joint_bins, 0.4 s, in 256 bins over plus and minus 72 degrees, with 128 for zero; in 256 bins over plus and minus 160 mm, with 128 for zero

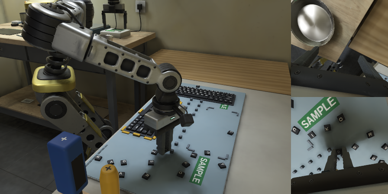R joints 83 110 -109 100 -92 65 -125, 218 -572 39, 0 0 -100, -91 -42 0, 16. L joints 127 87 -109 135 -75 101 -70, 278 316 236, 0 0 -100, 87 -50 0, 110. Torso joints 373. Base. Camera -3 -1070 452, 29 86 -43, 95 -32 0

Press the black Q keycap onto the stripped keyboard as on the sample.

130 116 127 151 116 132 154 35 128 128 128 128 128 128 128 255 128 128 128 128
